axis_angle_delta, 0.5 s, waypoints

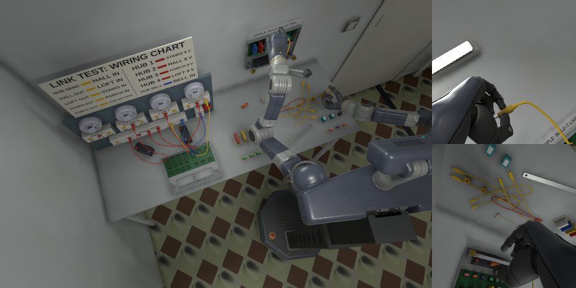R 564 -70 281, 97 26 0, -7 25 -97, 15, tips 15 25 124, 15 68 125, 7 43 75, -10 40 66, -21 39 60. L 629 238 618, 80 -8 -60, -59 6 -80, 0, tips 18 -35 106, 19 -56 108, 7 -45 62, -10 -43 56, -22 -42 51. Base. Camera -113 537 1474, 36 -1 -93, -11 -99 -3

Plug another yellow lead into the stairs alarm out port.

right gripper: 1.6; thumb: 0.0 0.0 0.0; index: 0.0 0.0 0.0; middle: 0.0 0.0 0.0; ring: 0.0 0.0 0.0; little: 0.1 0.0 0.0
left position: 0.6 10.0 -2.6; rotation: 0.12 0.99 -0.04 4.2; thumb: 0.2 -1.1 -0.5; index: 0.3 1.3 -1.0; middle: 0.0 0.0 0.0; ring: 0.0 0.1 0.0; little: 0.1 0.1 0.1
